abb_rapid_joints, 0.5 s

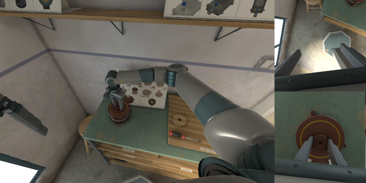R joints 77 17 -93 87 -102 83 -60, 621 -28 975, 0 0 -100, 76 65 -1, 47. L joints 102 61 -69 142 -61 104 -95, 357 284 1277, 0 0 -100, 0 -100 0, 128. Torso joints 864. Base. Camera 135 -22 1592, 68 -21 -70, -29 -96 0
T_ROB_R: MoveAbsJ [77.5,17.0,-93.2,87.1,-101.8,82.7,-59.6], vmax, fine, tool0;
T_ROB_R: g_MoveTo 47.4;
T_ROB_L: MoveAbsJ [102.3,61.5,-69.3,141.6,-61.1,104.1,-95.1], vmax, fine, tool0;
T_ROB_L: g_MoveTo 128.0;
Set_torso [864.3];
Set_base [0.0,0.0,0.0];

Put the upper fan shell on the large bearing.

T_ROB_R: MoveAbsJ [76.4,16.8,-93.7,86.4,-102.7,81.8,-59.8], vmax, fine, tool0;
T_ROB_R: g_MoveTo 37.1;
Set_base [0.1,0.0,0.0];
